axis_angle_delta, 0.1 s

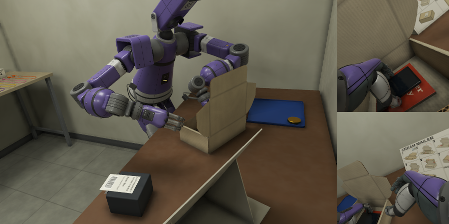R 489 -289 190, -3 84 -54, 100 3 0, 45, tips 15 17 124, 21 77 126, 4 77 125, -13 77 122. L 464 -59 34, 4 0 -100, -100 -3 -4, 62, tips 14 -10 124, 21 -87 126, 4 -86 125, -12 -82 121. Base. Camera 1142 -776 611, -74 52 -43, 61 78 -11

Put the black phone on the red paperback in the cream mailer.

right position: 0.0 0.0 0.0; gripper: 4.5; thumb: 0.0 0.0 0.0; index: 0.0 0.1 0.0; middle: 0.0 0.1 0.0; ring: 0.0 0.0 0.0
left position: 0.0 0.0 0.0; rotation: -0.36 0.93 0.09 0.5; gripper: 4.2; thumb: 0.2 -3.1 -0.5; index: 0.0 1.5 -0.1; middle: 0.0 1.4 -0.2; ring: 0.0 0.0 0.0
base: 0.0 0.0 0.0
